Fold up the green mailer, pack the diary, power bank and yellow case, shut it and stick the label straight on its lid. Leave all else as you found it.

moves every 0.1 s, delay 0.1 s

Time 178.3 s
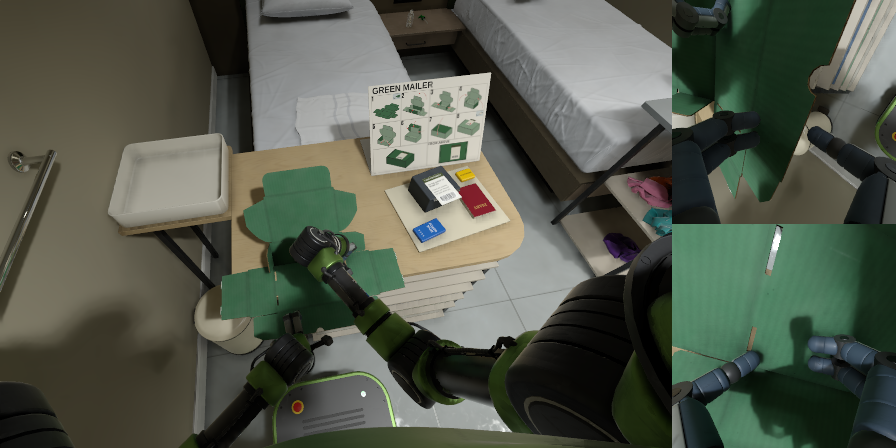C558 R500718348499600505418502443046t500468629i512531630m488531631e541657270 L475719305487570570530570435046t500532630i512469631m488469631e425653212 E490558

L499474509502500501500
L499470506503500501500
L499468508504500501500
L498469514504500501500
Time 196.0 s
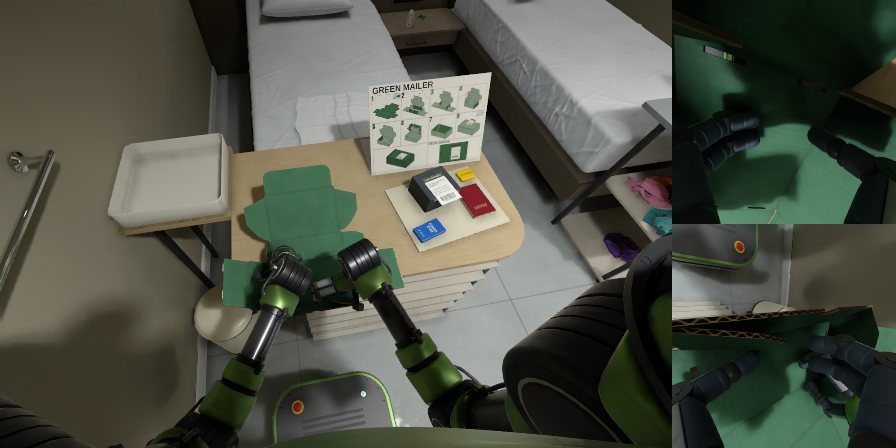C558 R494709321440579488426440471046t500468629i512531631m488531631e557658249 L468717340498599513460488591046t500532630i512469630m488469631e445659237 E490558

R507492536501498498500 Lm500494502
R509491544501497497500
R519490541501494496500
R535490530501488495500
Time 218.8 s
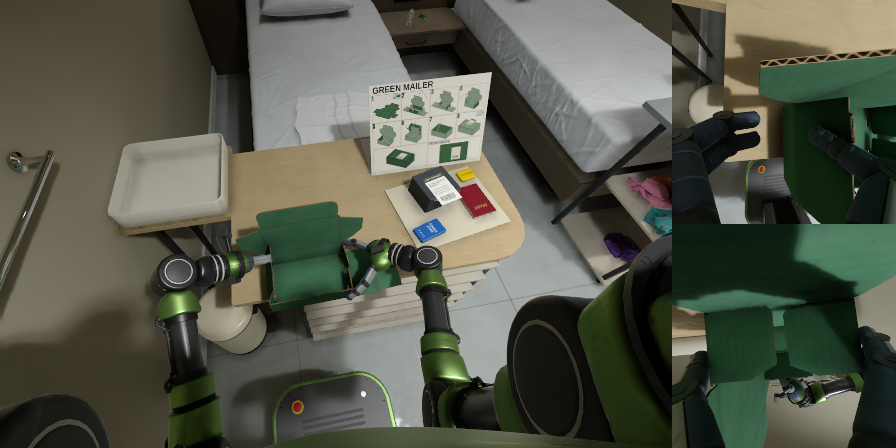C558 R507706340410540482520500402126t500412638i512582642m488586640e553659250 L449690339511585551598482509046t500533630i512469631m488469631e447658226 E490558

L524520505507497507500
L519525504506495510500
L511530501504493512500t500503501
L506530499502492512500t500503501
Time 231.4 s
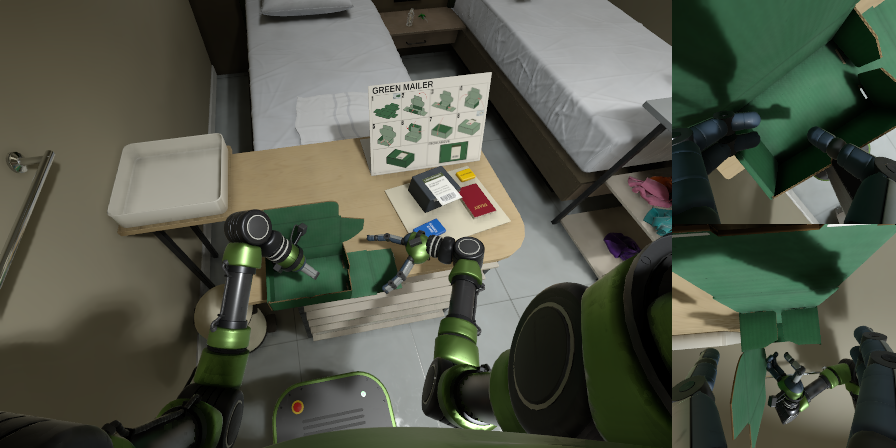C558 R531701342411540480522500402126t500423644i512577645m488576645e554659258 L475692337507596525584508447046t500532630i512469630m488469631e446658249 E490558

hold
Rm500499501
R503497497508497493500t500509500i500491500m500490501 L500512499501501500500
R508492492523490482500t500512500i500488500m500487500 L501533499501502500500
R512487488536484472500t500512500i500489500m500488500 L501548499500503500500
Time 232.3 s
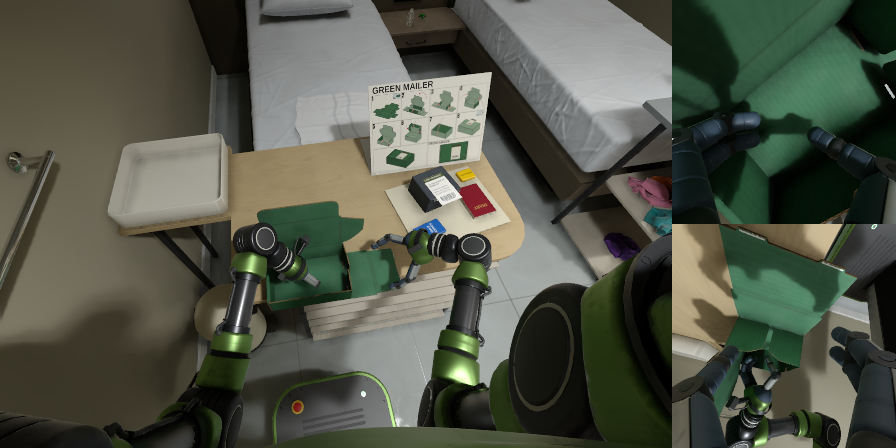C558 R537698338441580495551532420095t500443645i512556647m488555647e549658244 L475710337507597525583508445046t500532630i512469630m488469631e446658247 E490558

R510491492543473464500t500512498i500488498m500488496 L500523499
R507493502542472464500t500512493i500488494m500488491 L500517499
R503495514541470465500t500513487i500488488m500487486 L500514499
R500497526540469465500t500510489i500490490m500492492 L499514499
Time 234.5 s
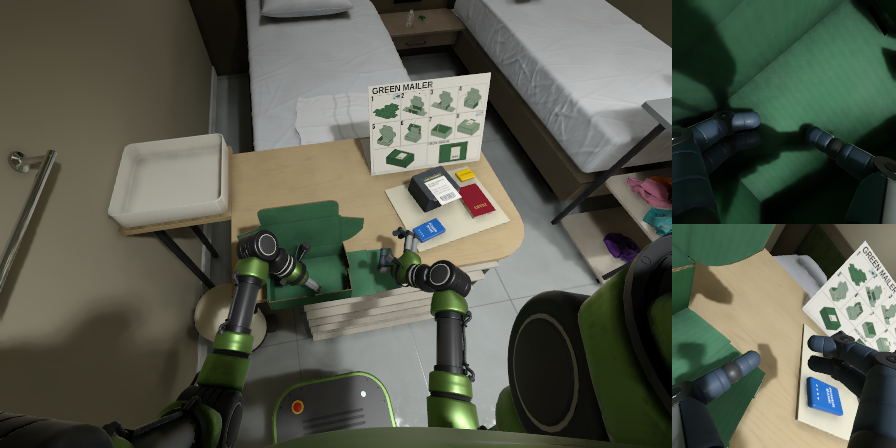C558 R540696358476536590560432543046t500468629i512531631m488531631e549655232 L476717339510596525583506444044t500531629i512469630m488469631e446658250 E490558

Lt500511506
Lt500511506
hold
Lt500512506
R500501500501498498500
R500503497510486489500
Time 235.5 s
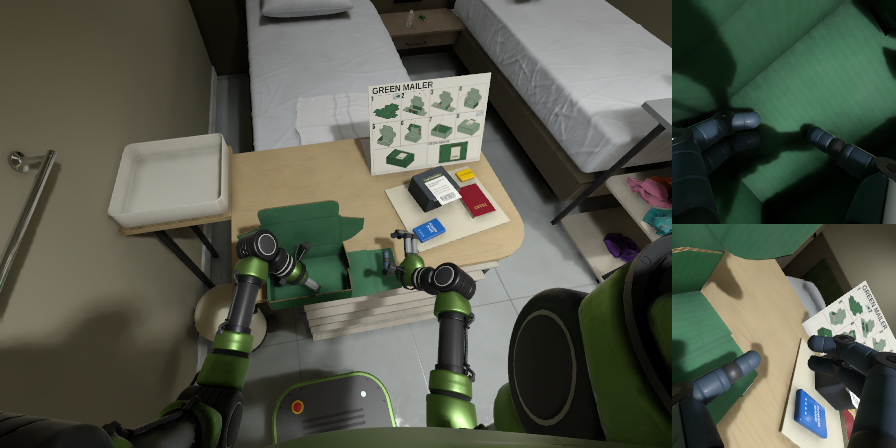C558 R540698355456525586529413540046t500468629i512531631m488531631e546655232 L476717339510596524583506444045t500531629i512469630m488469631e446658250 E490558

R500511463526453468500
R499513459525452468500 Lt500513506
R499513455523451468500
R499514449522451469500
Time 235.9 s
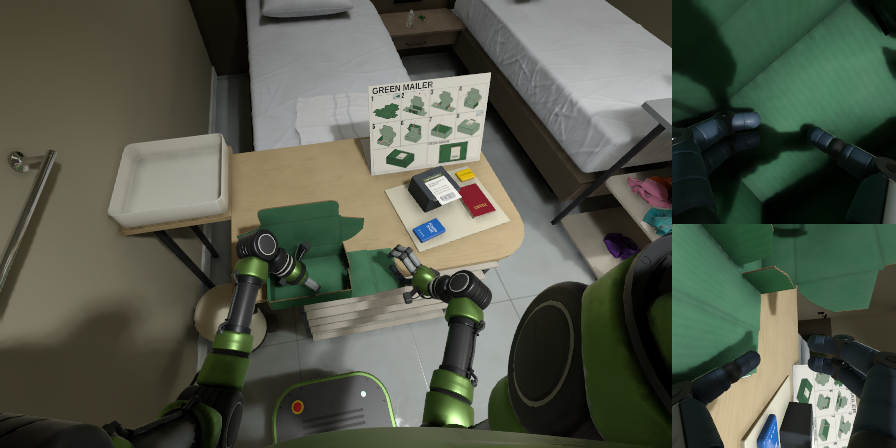C558 R539701341424525560478403512046t500468629i512531631m488531631e542655233 L476717339510596524583506444045t500532629i512469630m488469631e446658250 E490558

R499513447520453471500
R499510459514466479500
R500506478507481488500
R500502493
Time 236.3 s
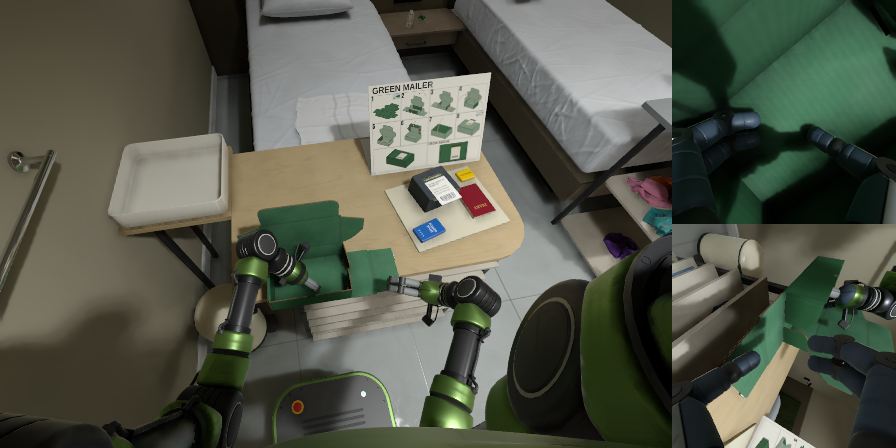C558 R539706325413541527453415475046t500468629i512531631m488531631e540654230 L475717339510596525583506444046t500532629i512469630m488469631e446658250 E490558

hold
hold
R502522501
R504540502
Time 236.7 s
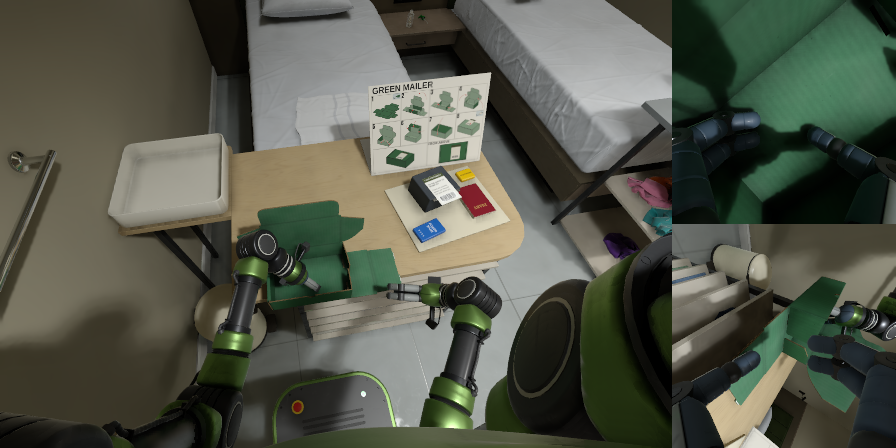C558 R539706324413543524452417473046t500468629i512531631m488531631e540654231 L475717339510596524583506444046t500532629i512469630m488469631e446658250 E490558

R502539509
R500522517500500500500
R497507524
R496498524500500499500
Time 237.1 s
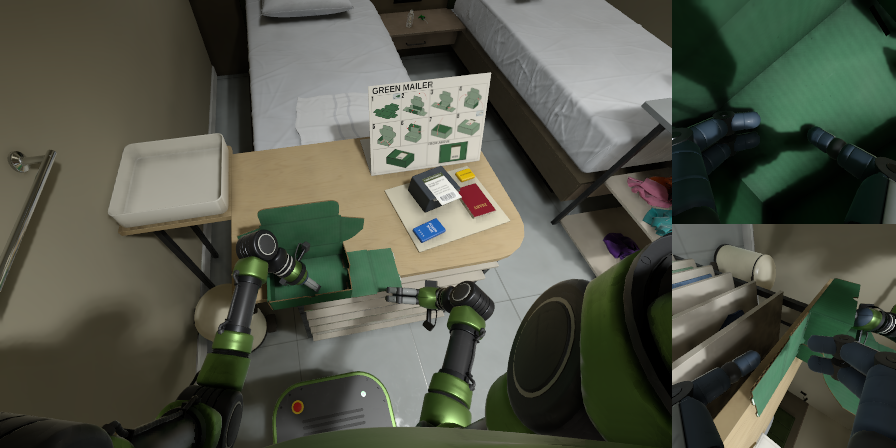C558 R539717327413542524452416473046t500468629i512531631m488531631e543656235 L475717339510596524583506444046t500532629i512469630m488469631e446658250 E490558

R495483518498499495500
R494467510495498490500
R490455504493496486500
R485451500492495484500
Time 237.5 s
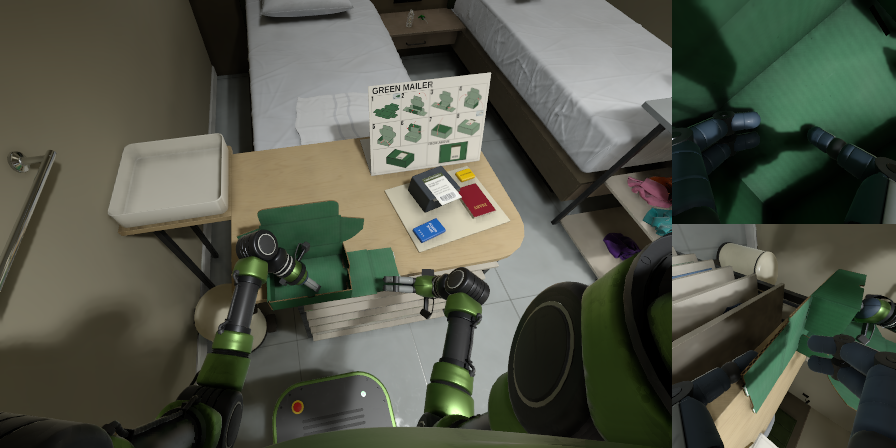C558 R538710332415549521447419475046t500468629i512531631m488531631e546656236 L475717339510596524583506444046t500532629i512469630m488469631e446658250 E490558

R478452499493495484500
R473455498495496484500
R467460497497496484500
R462465495500497485500
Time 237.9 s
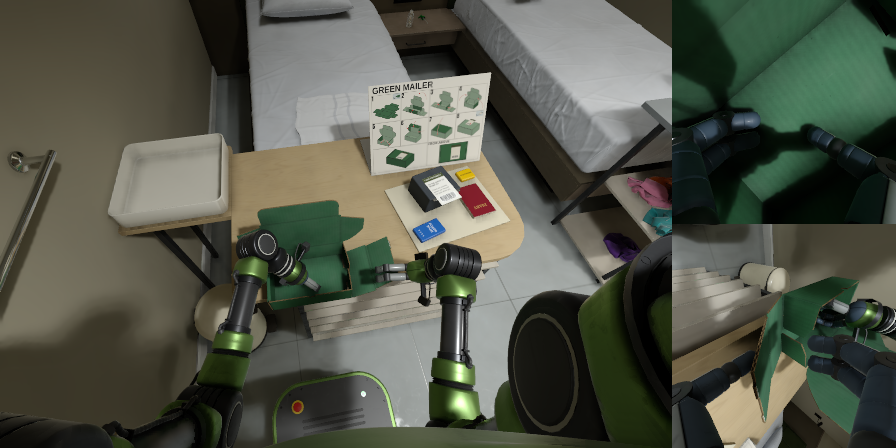C558 R531695331426566513433429478047t500467630i512531631m488531631e552657236 L475717339510596524583506444046t500532629i512469630m488469631e446658250 E490558

R457471494502498485500
R454477493503498486500t500501500
R451483492504499486500
R452489493504499487500
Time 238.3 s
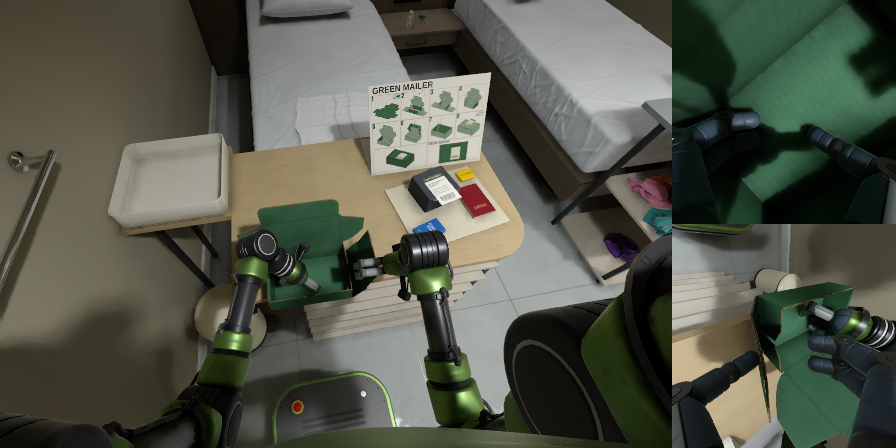C558 R517686329439578512422443475047t500467630i512531631m488531631e559657239 L475717339510596524583506444046t500532629i512469630m488469631e446658250 E490558

R465494495504499491500t500502500
R485498498501499497500
R516504504498500505500 Lt500513506
R542510508495500513500
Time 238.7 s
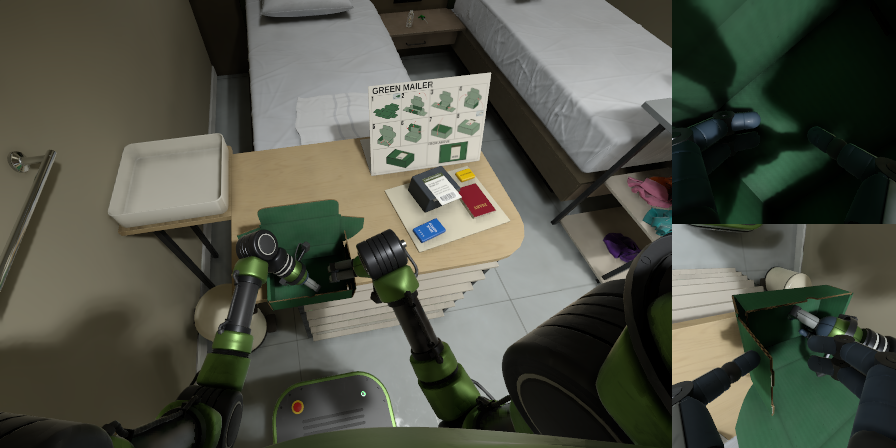C558 R507684327446583515417451472046t500468630i512531631m488531631e560657242 L476717339510596524583505444046t500532629i512469630m488469631e446658250 E490558

R558519511495501518500
R562525511495501519500t500500499
R560523511497502516500
R557514509498502513500
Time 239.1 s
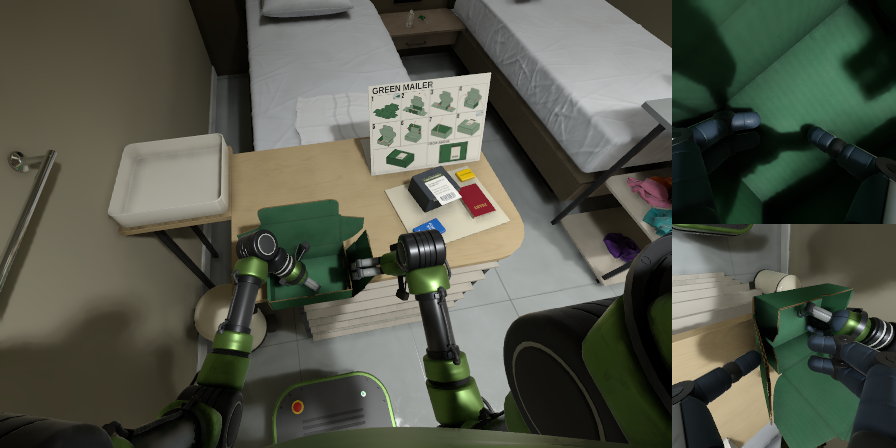C558 R524689330431572510428435476045t500469629i512531631m488531631e553657237 L475717339510596525583506444046t500532629i512469630m488469631e446658250 E490558

R551491506t500499500
R544471503499504505500
R533470502496518510500
R525480502491534519500
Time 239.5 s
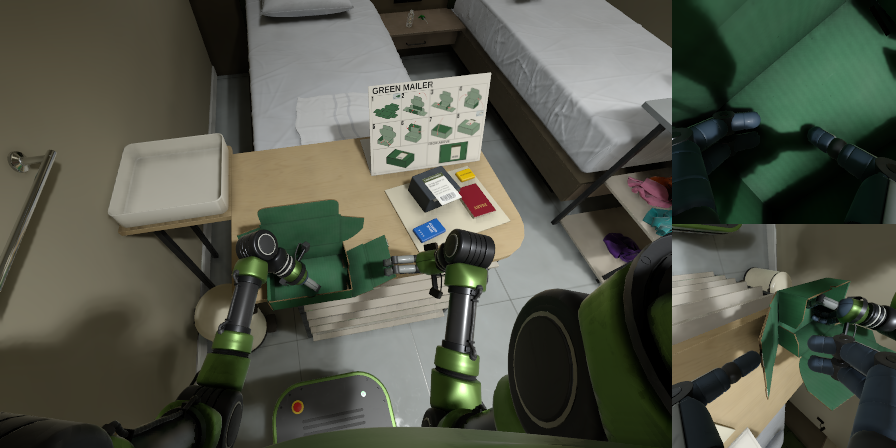C558 R541686332424564512435427480046t500468629i512531631m488531631e549658241 L475717339510596524583505444046t500532629i512469630m488469631e446658250 E490558

R518493504485547526500
R516499506481553529500
R514502508477554529500
R513504510474553529500
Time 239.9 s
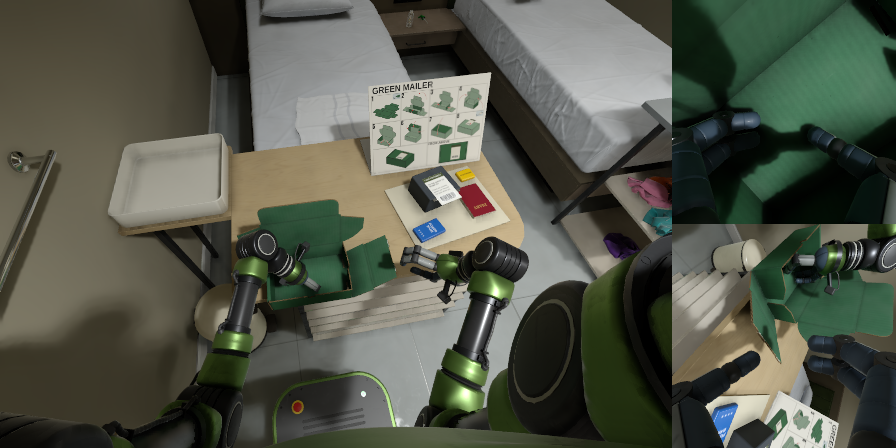C558 R547682334423547544459412522046t500468629i512531631m488531631e543656238 L475717339510596524583506444046t500532629i512469630m488469631e446658250 E490558

R511506513472552529500
R510508515469551528500
R508510518466550528500
R507511520463548527500 Lt500512506
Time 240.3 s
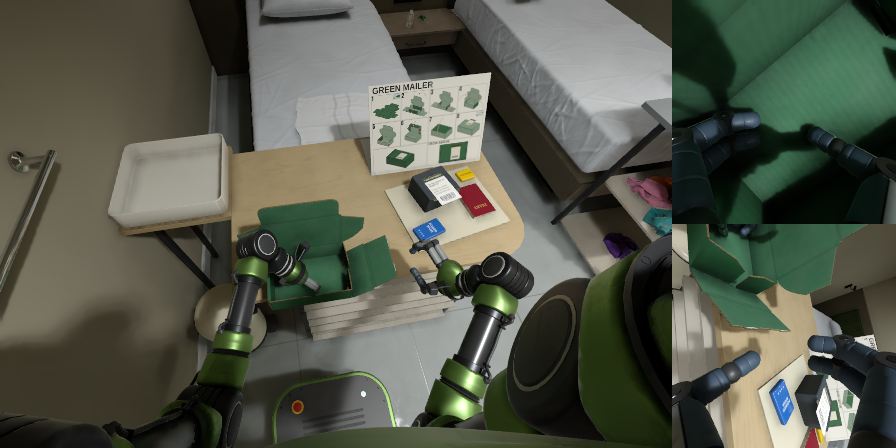C558 R551684339445543571514421560046t500468629i512531631m488531631e542656236 L475717339510596525583506444046t500532629i512469630m488469631e446658250 E490558

R506513522461546527500
R506514524459545527500
R506517527456543526500
R505518529453540526500
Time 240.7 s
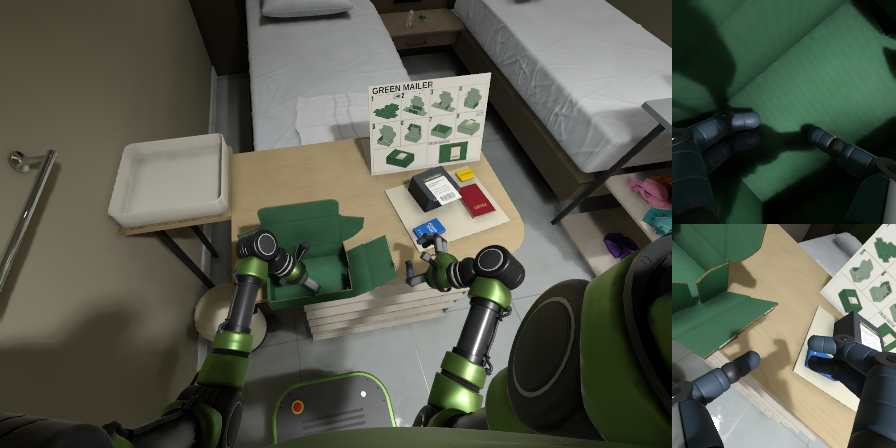C558 R554688346468562571568464563046t500468629i512531631m488531631e547658243 L475717339510596525583506444046t500532629i512469630m488469631e446658250 E490558

R504520531451537526500
R503521531452533524500
R502515523465523517500
hold
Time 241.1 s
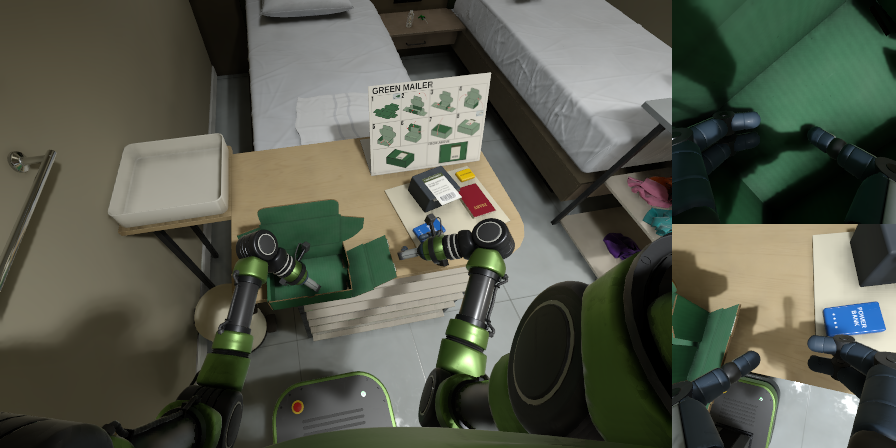C558 R555695355470586542593516534046t500468629i512531631m488531631e555659261 L475717339510596524583506444046t500532629i512469630m488469631e446658250 E490558

R500502503493504503500
hold
hold
hold
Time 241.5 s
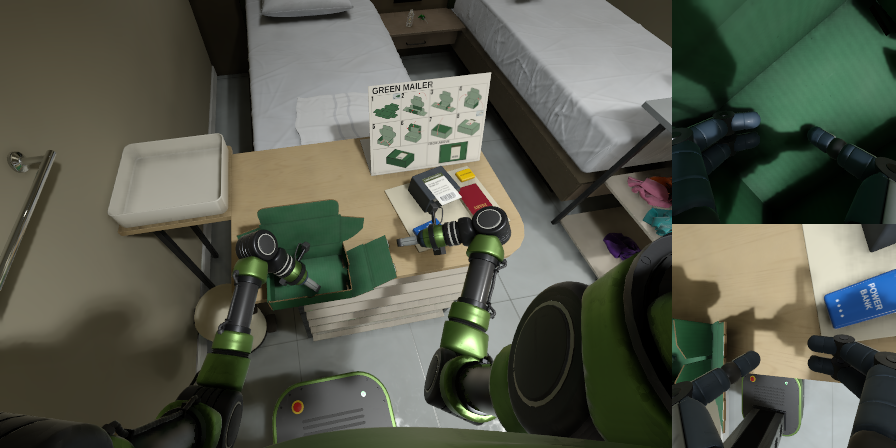C558 R556696357468588535594524525046t500468629i512531631m488531631e556658263 L475717339510596524583505444046t500532629i512469630m488469631e446658250 E490558

R498514501
R495526500
R489530499
R485523498
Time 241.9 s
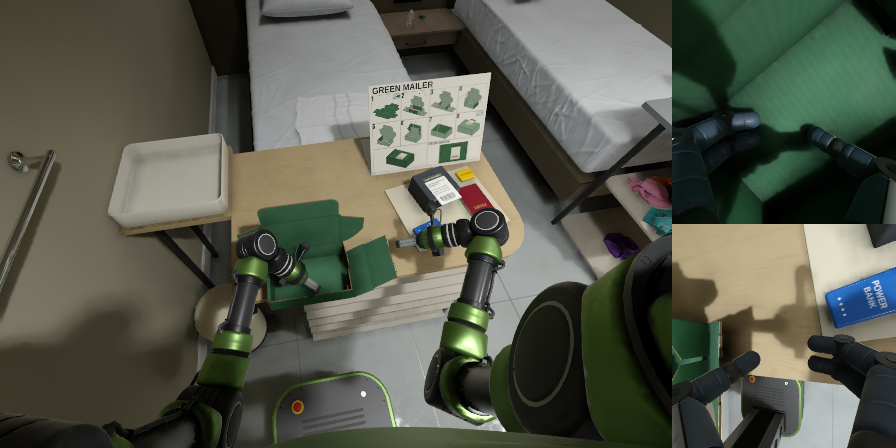C558 R555701357468588535594524526046t500468629i512531631m488531631e556659262 L475717339510596524583505444046t500532629i512469630m488469631e446658250 E490558

R481507497
R480491496
R478480497
R475478497t500499501
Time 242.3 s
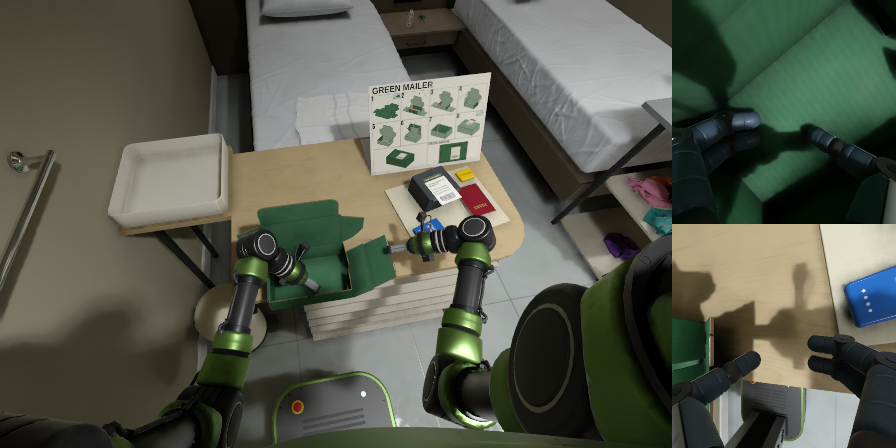C558 R549703356468588535594524526045t500468629i512531631m488531631e554659259 L475717339510596524583506444046t500532629i512469630m488469631e446658250 E490558

R473479496
R472480496
R471482496501501500500
R469484497
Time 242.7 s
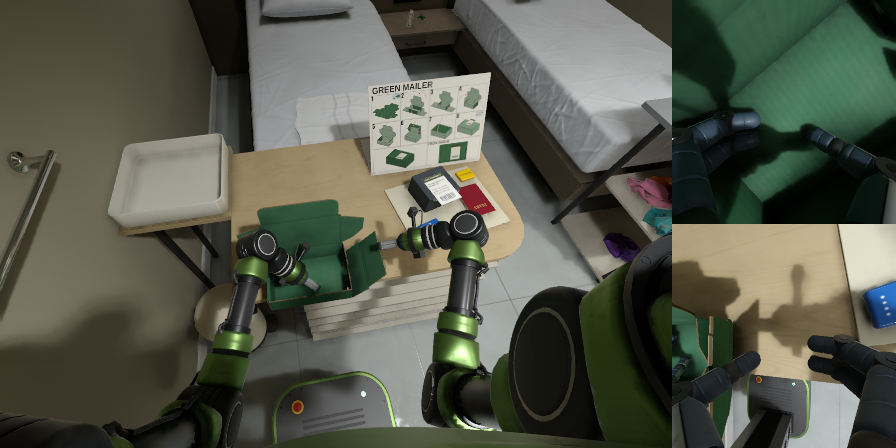C558 R540695354468588535594524526046t500468629i512531631m488531631e553659256 L475717339510596524583506444046t500532629i512469630m488469631e446658250 E490558

R468487497502500500500
R468488497502500500500
R468491496503500500500
R467493496503500500500
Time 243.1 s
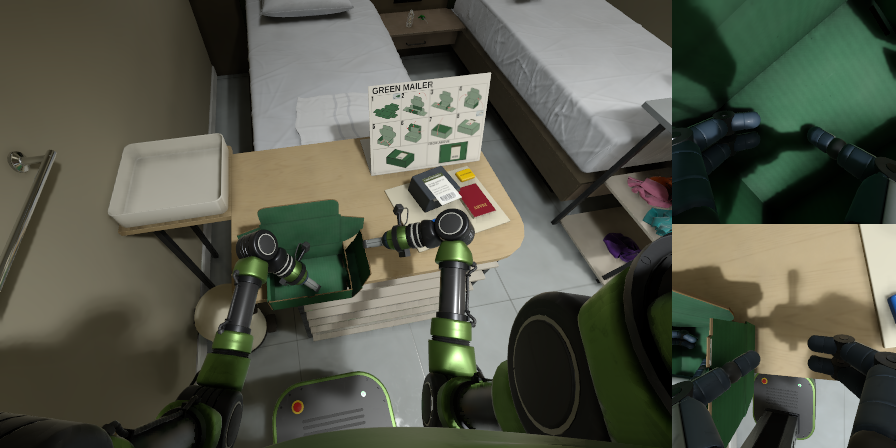C558 R530691353469588536594523525046t500468630i512531631m488531631e553659252 L475717339510596524583505444046t500532629i512469630m488469631e446658250 E490558

R466495496504501499500
R466496497505501499500
R466500496505501499500
R467503497506501498500
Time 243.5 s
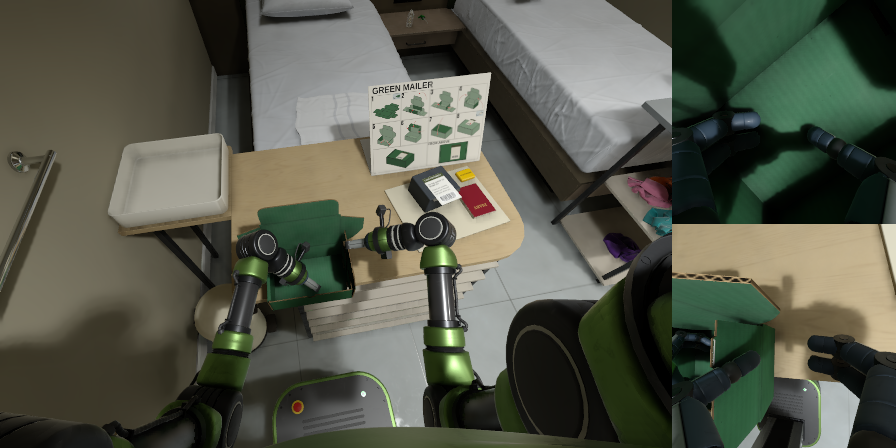C558 R519689352470586541595520525046t500468630i512531631m488531631e553658248 L475717339510596524583505444046t500532629i512469630m488469631e446658250 E490558

R468509497507502498500
R470514497507503497500
R474521498508504496500
R480526498509505494500 Lt500513506
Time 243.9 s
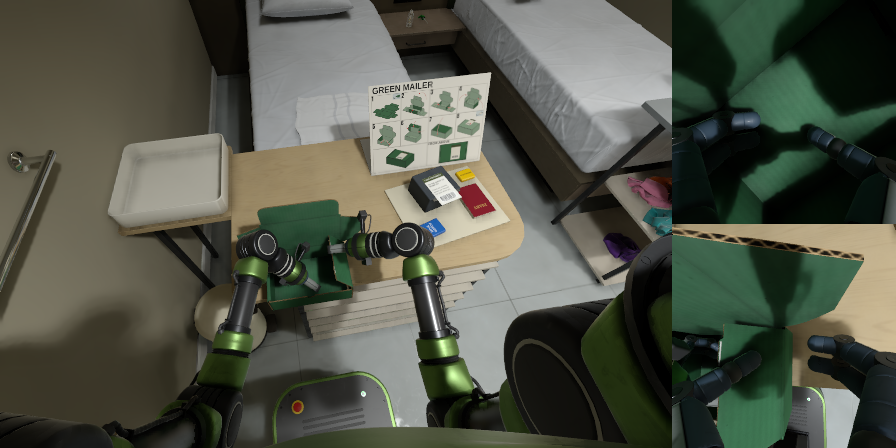C558 R508692351474584548596516524045t500469629i512531631m488531631e556658244 L475717339510596524583506444046t500532629i512469630m488469631e446658250 E490558

R487531498509507491500t500497501
R494531499507508489500
R498524499
hold
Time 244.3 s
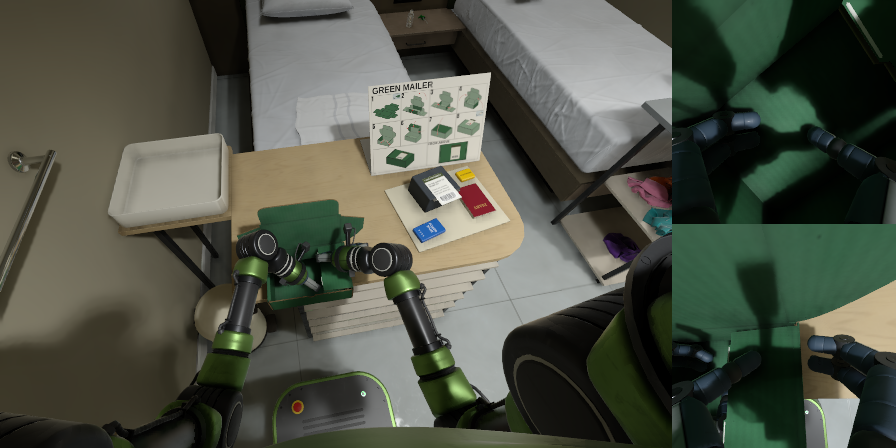C558 R504701350487581557598504518046t500468629i512531631m488531631e559657241 L476717339510596525583506444046t500532629i512469630m488469631e446658250 E490558

hold
hold
hold
R501510501500501499500t500504500i500495500m500495500
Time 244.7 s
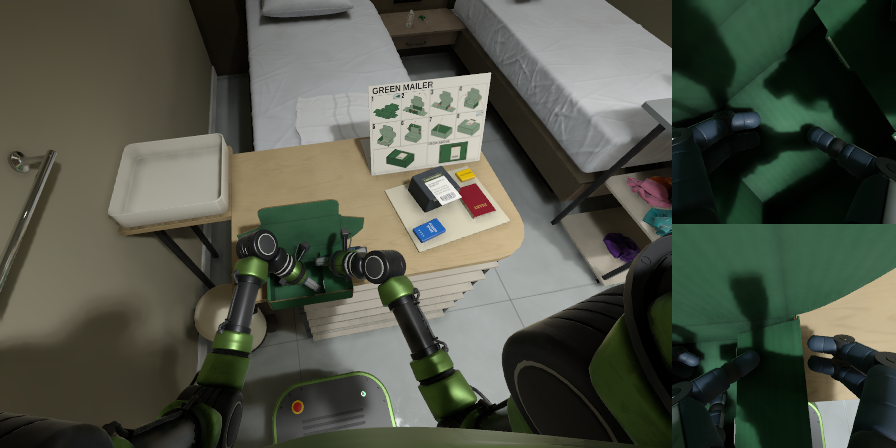C558 R504703350489581558599502516047t500467630i512531631m488531631e559657241 L476717339510596525583506444046t500532629i512469630m488469631e446658250 E490558

R502518501500501498500t500505500
R501522500t500505500i500495500m500495500
R500522500t500501500i500499500m500499500
R500520501t500501499i500499499m500499499
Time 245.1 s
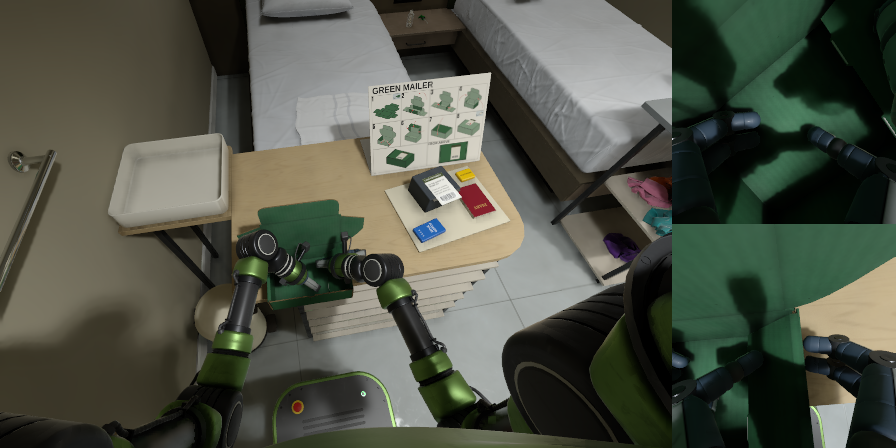C558 R505709350491581558599500515038t500471630i512526631m488526631e559657241 L476717339510596525583506444046t500532629i512469630m488469631e446658250 E490558

R502519502t500502499i500499499m500499499
R502517502t500503499
R503515501t500504499i500498499m500498499
Rm500498500
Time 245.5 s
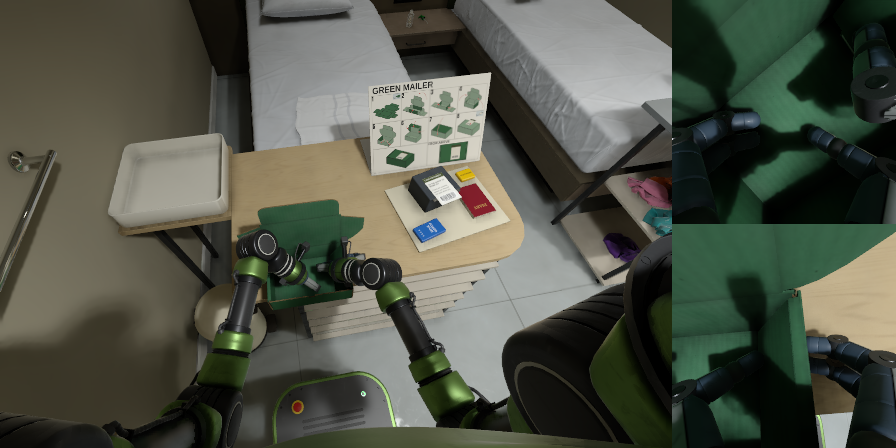C558 R505714350491581558599500515035t500473628i512525630m488525630e559657242 L476717339510596525583505444046t500532629i512469630m488469631e446658250 E490558

Ri500498500m500498500
Rt500503500i500497500m500498500
R500502501i500497500m500497500
Rt500504499i500497499
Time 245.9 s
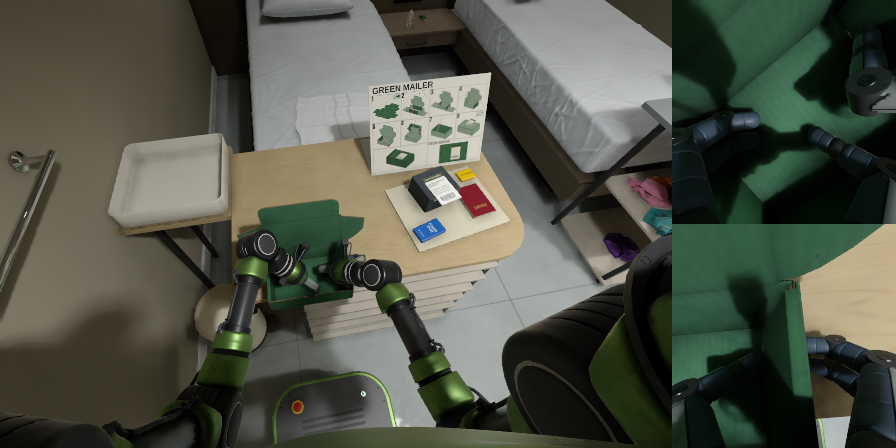C558 R505715350491581558599500515030t500475628i512523630m488523630e559658242 L476717339510596524583505444046t500532629i512469630m488469631e446658250 E490558

R500501501i500497500m500497500
Rt500503499
Rt500504499i500496499m500496499
R501500501t500506498i500495498m500495498
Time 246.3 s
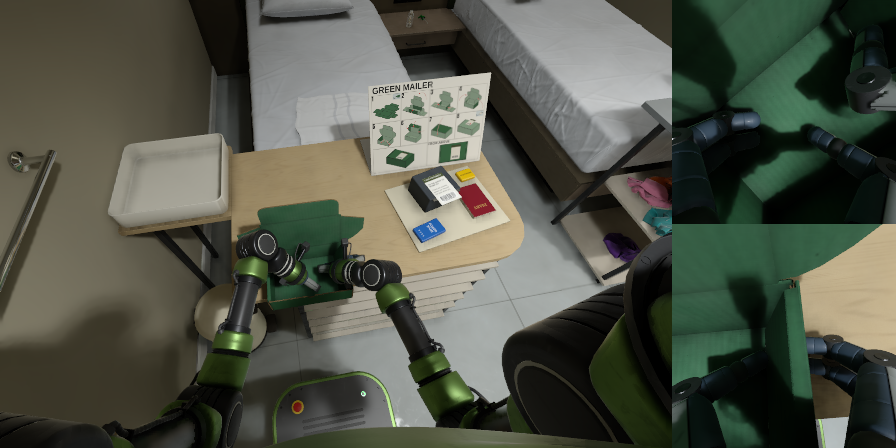C558 R505716350491581558599500515027t500477628i512521630m488522630e559657242 L475717339510596524583505444046t500532629i512469630m488469631e446658250 E490558

R502499501t500506498i500494498m500494498
R502498501t500506498i500494498m500494498
R503497502t500507497i500494498m500494498
R504496502t500508497i500494498m500494498
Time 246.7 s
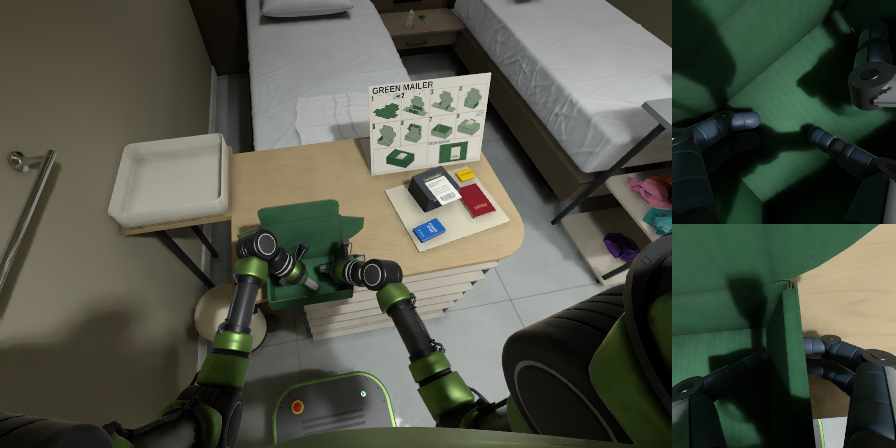C558 R506715350491581558599500515023t500479628i512519629m488519629e559657241 L476717339510596524583505444046t500532629i512469630m488469631e446658250 E490558

R504495502t500508497i500493498m500493498
R504495501t500509496i500493498
R505495502t500510496m500494498
R505495502t500512494i500493497m500494497 Lt500512506
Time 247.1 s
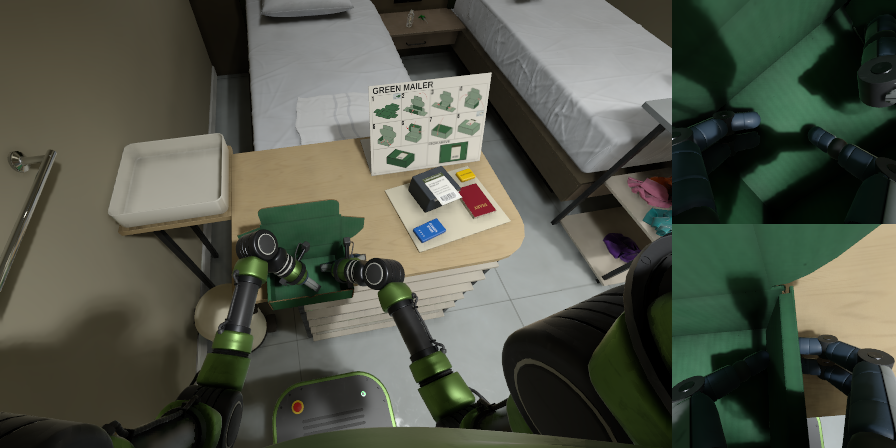C558 R507714350491581558599500516021t500479628i512517630m488516629e559657241 L476717339510596524583505444046t500533630i512469630m488469631e446658250 E490558

R505495502t500513494m500494497
R504495501t500513493i500493497m500493497 Lt500511506
Rt500513493 Lt500510506
Rt500514493i500492497m500493497
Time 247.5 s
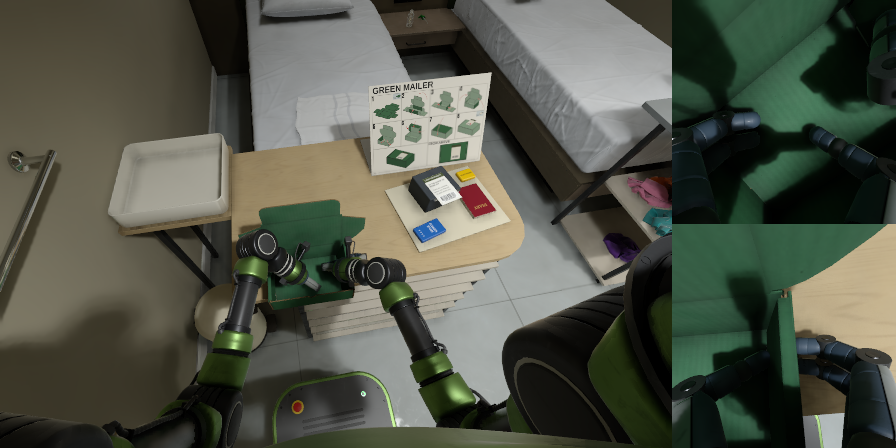C558 R508713350491581558599500515017t500481628i512515629m488515629e559657240 L476716339510596524583505444047t500534630i512469630m488469631e446658250 E490558

Rt500514493i500492496m500492497
Rt500513493i500491496m500492497 Lt500509505
Rt500513493i500490496m500491496
Rt500512493i500490496m500490496
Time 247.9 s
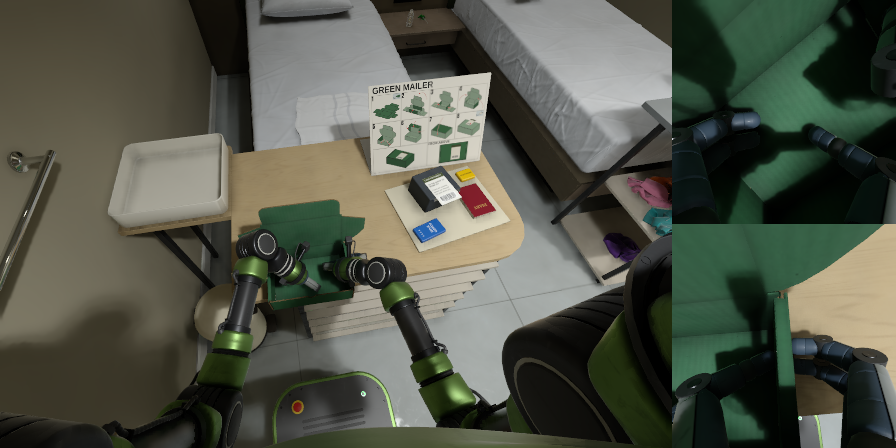C558 R508713350491581558599500515009t500486627i512512629m488512629e559657240 L476716339510596524583505444047t500533630i512469630m488469631e446658249 E490558

Rt500512493i500489495m500490495 Lt500509505
Rt500510495i500488494m500489495
R499497500 Lt500509505
R499496501t500511494i500487493m500488494
R499496501t500512493i500486492m500487493
R499496501t500513492m500486492 Lt500509505
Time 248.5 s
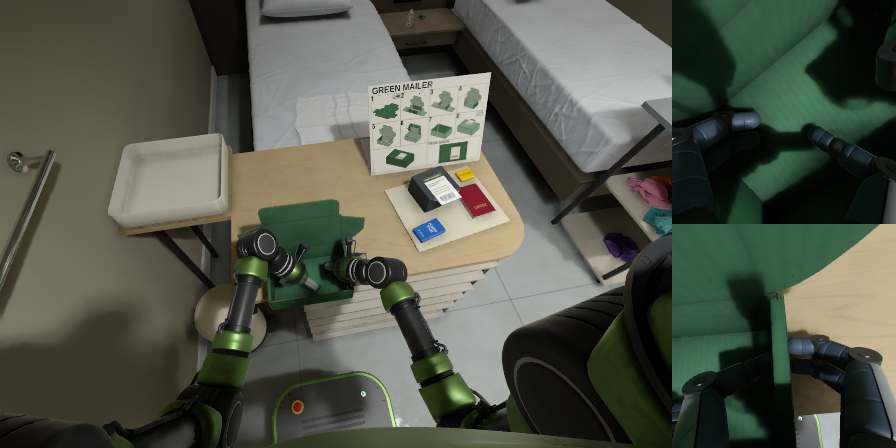C558 R508713350491581558599500515004t500490627i512511630m488511630e558657240 L475716339510596524583505444046t500533630i512469630m488469631e446658250 E490558

Ri500485490m500485491
Lt500508505
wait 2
R499502501t500512492i500486491m500487491
R499508501t500509495i500489493m500489493 Lt500508504
R499511500t500506498i500491495m500492495
R499514500t500504499i500493496m500493497
